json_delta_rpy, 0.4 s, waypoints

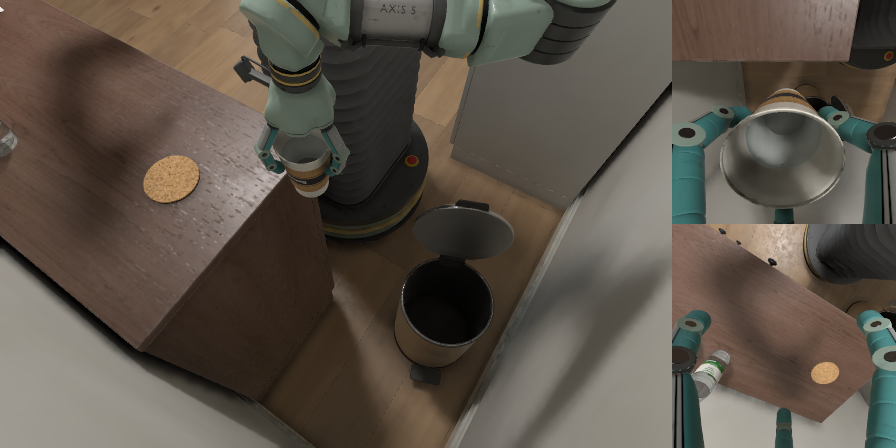R 449 -217 1136, 0 0 -100, 0 100 0, 142, tips 0 -82 147, 71 41 147, -71 41 147. L 475 264 968, 3 -3 -100, -87 -50 -1, 70, tips 0 44 147, 38 -21 147, -36 -21 146. Camera 750 545 1480, -35 -31 -88, -56 82 -6

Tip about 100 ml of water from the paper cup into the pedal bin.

{"right": {"position": {"x": -0.1, "y": -1.0, "z": 0.1}}, "left": {"position": {"x": -6.9, "y": 78.9, "z": -50.6}, "rotation": {"roll": 1.2, "pitch": 0.6, "yaw": -20.2}, "grip": 0.39, "thumb": {"thumb_x": 0.0, "thumb_y": -4.6, "thumb_z": -0.7}, "index": {"index_x": -6.4, "index_y": 3.7, "index_z": -1.0}, "middle": {"middle_x": 7.3, "middle_y": 4.0, "middle_z": -1.5}}}
